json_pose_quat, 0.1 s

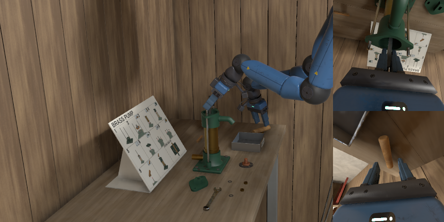R 463 -417 847, -20 -28 -94, 82 -57 0, 52. L 612 4 1041, 63 1 -78, -1 100 1, 14. Base. Camera 141 1584 1497, 37 -89 -27, -93 -37 -6
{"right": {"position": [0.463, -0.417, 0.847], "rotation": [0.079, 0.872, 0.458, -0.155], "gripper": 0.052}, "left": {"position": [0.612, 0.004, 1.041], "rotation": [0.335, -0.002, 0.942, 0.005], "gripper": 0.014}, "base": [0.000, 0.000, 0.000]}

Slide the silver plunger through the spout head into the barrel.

{"right": {"position": [0.462, -0.417, 0.847]}, "left": {"position": [0.612, 0.004, 1.038], "rotation": [0.334, -0.001, 0.943, 0.006], "gripper": 0.040}}
